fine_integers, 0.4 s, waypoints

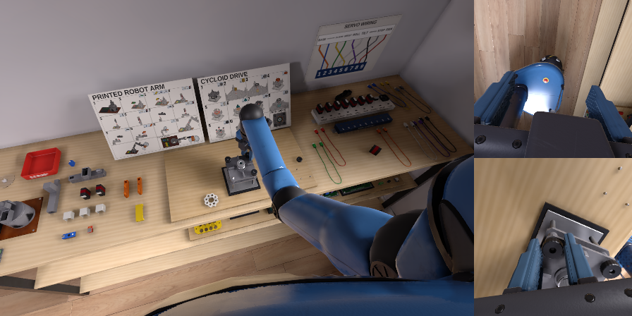R 594 -196 981, 0 0 -100, -83 -56 0, 30. L 102 548 1012, 0 1 -100, 100 -8 0, 94. Base. Head -15 57. Camera 98 -18 1758, 53 -14 -84, -26 -97 0
59439,-19603,98136,-27758,14676,47,2982,10245,54758,101228,-22996,-21329,-80,9400,0,0,0,-2586,9928

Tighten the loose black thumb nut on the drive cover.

59434,-19559,98107,-31205,3642,-67,0,10241,54763,101226,-22996,-21330,-81,9400,4,10,1,-2581,9928
